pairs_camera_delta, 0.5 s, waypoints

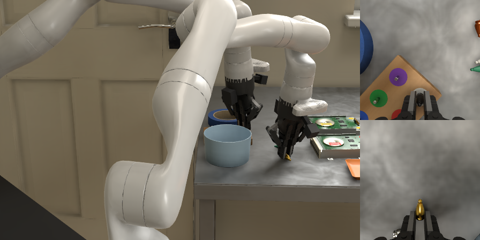R 269 72 1497, -6 86 50, -91 16 -39, 10. L 172 8 1584, 14 87 47, 67 27 -70, 9. Camera 633, -1 -93 -36

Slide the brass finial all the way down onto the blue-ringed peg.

R: position x=+0 y=-3 z=-1 grip=-3 | L: position x=+0 y=-2 z=-1 rotation rx=+0.0 ry=-0.1 rz=+0.2 grip=+8
